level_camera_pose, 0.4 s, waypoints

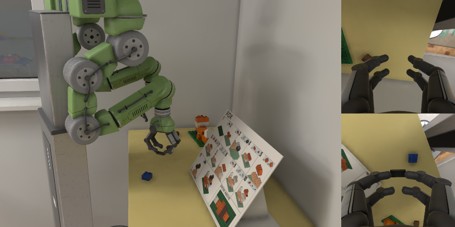R -26 539 1104, 1 100 1, -92 0 39, 25, tips 19 -20 131, 18 21 131, -18 15 129, -18 -15 129. L -89 528 1461, 0 100 0, -97 0 -25, 41, tips 18 29 147, 18 -29 146, -18 -28 146, -18 29 146. Base. Camera 654, 0 33 94, 100 -1 0
R494635526501600501408500539025t500500500i500500500m500500500r500500500 L478632615500600500403500475041t500500500i500500500m500500500r500500500 B500500500

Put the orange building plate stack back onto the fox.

R494635528500600500408500538010t500504498i501495498 L478633617500600499403499475042 B546541500
